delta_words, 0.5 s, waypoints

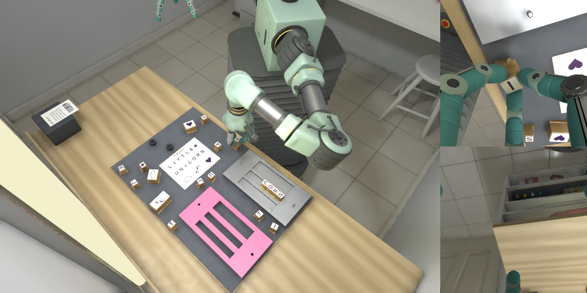R -181 646 1111, 0 100 0, 13 0 -99, 142, tips 0 -82 147, 71 41 147, -71 41 147. L 48 788 577, 1 100 0, -52 0 -86, 16, tips 0 14 145, 15 -8 146, -15 -7 147. Base. Camera 882, -1 82 57, 100 1 0

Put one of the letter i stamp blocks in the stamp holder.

R right 0 tipaway 0 L right 37 down 2 near 68 tipnear 1 cw 57 close 15t500497499i494502498m507502497
